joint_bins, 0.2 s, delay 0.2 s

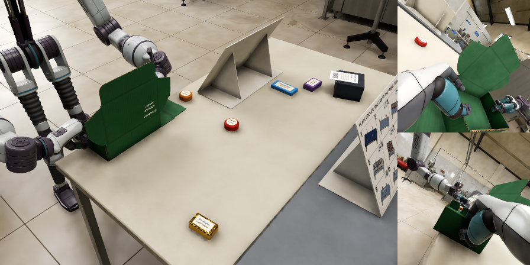R joints 32 30 -26 73 111 -79 -90, 616 -139 848, -2 60 -80, -2 80 60, 0, tips 22 47 151, 24 76 154, 9 56 78. L joints 7 21 -6 95 89 -44 11, 604 118 876, 5 -97 -25, -100 -6 5, 25, tips 21 -27 153, 22 -90 155, 8 -54 93. Torso joints 569. Base. Camera 1503 -543 1618, -52 57 -63, 74 67 0

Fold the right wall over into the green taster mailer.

145 135 101 150 81 131 172 0 128 128 128 128 128 128 128 128 128 128 128 128 128 128 128 128 60 128 128 128 128 128 128 128 128 128 128 128 128 128
